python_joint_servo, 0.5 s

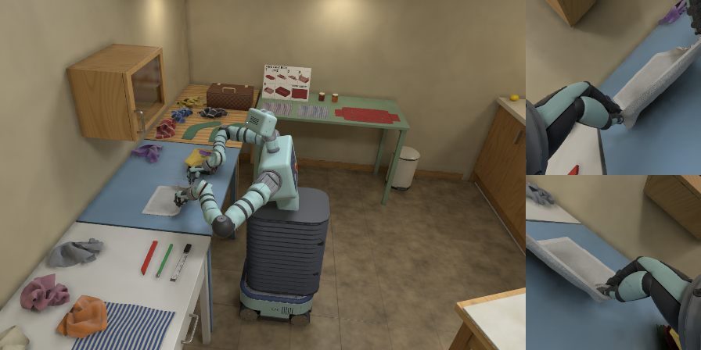R joints 91 43 -75 122 61 -104 138, 526 2 83, 28 21 -94, 96 -2 28, 0, tips 13 36 105, 19 43 105, 3 40 106. L joints 56 79 -44 134 55 -72 92, 527 207 83, 27 -13 -95, -95 13 -29, 0, tips 12 -34 104, 18 -41 105, 3 -39 105. Torso joints 149. Base. Camera 13 1661 1227, 6 -84 -54, -99 -10 5
right.servo_j([1.593, 0.755, -1.312, 2.136, 1.059, -1.820, 2.407])
right.gripper.move(0.000)
right.move_thumb(0.013, 0.036, 0.105)
right.move_index(0.019, 0.043, 0.105)
right.move_middle(0.003, 0.040, 0.106)
left.servo_j([0.984, 1.380, -0.765, 2.331, 0.967, -1.261, 1.611])
left.gripper.move(0.000)
left.move_thumb(0.012, -0.034, 0.104)
left.move_index(0.018, -0.041, 0.105)
left.move_middle(0.003, -0.039, 0.105)
torso.move(0.149)
base.move(0.000, 0.000, 0.000)

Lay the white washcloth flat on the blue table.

right.servo_j([1.510, 0.742, -1.358, 2.222, 0.987, -1.836, 2.442])
right.move_thumb(0.018, 0.073, 0.081)
right.move_index(0.015, 0.018, 0.091)
right.move_middle(0.005, 0.026, 0.097)
left.servo_j([0.855, 1.422, -0.777, 2.413, 0.870, -1.194, 1.614])
left.move_thumb(0.018, -0.069, 0.082)
left.move_index(0.015, -0.015, 0.090)
left.move_middle(0.004, -0.027, 0.097)
